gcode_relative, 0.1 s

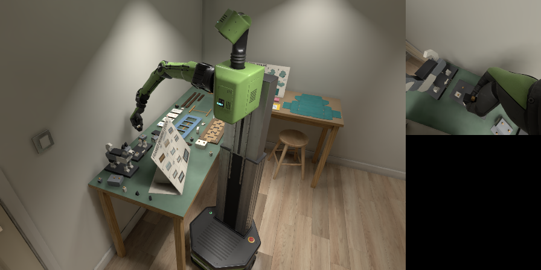R 152 -639 175, 24 65 -72, 46 -73 -50, 7, tips 16 30 124, 16 59 125, 7 45 62, -10 43 56. Base. Camera 962 538 1072, -65 -51 -57, -63 78 2

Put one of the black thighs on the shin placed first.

G91 G1 X-0.1 Y-3.6 Z-10.6 A-2.7 B0.4 C-1.3 S0.0
